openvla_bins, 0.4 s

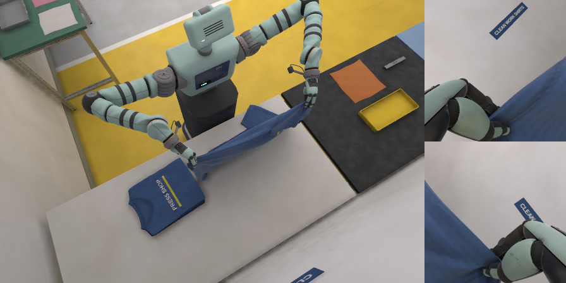R -70 89 885, 31 68 67, 69 32 -65, 0, tips 10 31 105, 18 39 104, 3 39 105. L 408 -155 968, 5 76 65, -4 -65 76, 0, tips 13 -29 105, 18 -41 105, 4 -40 106. Base. Camera 2051, -3 -36 -93

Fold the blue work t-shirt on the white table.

128 128 128 128 128 128 0 128 128 128 128 128 128 128 128 128 128 128 128 128 128 128 0 128 128 128 128 128 128 128 128 128 128 128 128
